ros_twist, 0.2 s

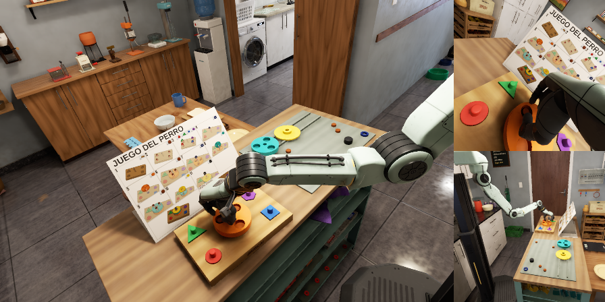R 700 261 969, 0 2 -100, 98 -22 0, 14, tips 22 32 129, 23 78 131, 8 52 83, -14 50 73. Base. Camera 388 665 1590, 42 -69 -59, -89 -43 -13

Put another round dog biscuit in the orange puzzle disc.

twist: {linear: {x: -0.012, y: -0.029, z: 0.156}, angular: {x: 0.00, y: 0.00, z: 0.00}}
gripper: {position: 0.016}
thumb: {thumb_x: 0.000, thumb_y: -0.005, thumb_z: 0.000}
index: {index_x: 0.000, index_y: 0.009, index_z: 0.000}
middle: {middle_x: 0.000, middle_y: 0.000, middle_z: 0.023}
ring: {ring_x: 0.000, ring_y: -0.005, ring_z: 0.019}
cmd_vel: {linear: {x: 0.000, y: 0.000}, angular: {z: 0.00}}
